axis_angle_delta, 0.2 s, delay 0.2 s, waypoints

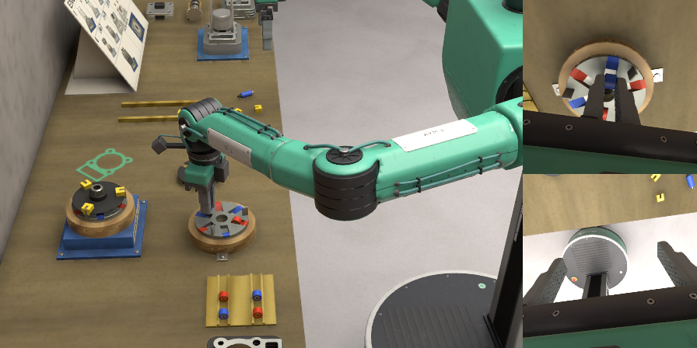R 533 -224 299, 0 0 -100, 0 -100 0, 110. L 679 87 68, 0 0 -100, -37 -93 0, 13. Camera 656 1341 1082, -6 -80 -60, -100 8 -1

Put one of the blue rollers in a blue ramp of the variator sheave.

right position: 0.0 0.0 0.0; rotation: -0.55 -0.83 -0.04 0.1
left position: 0.1 0.0 -1.1; gripper: 1.0
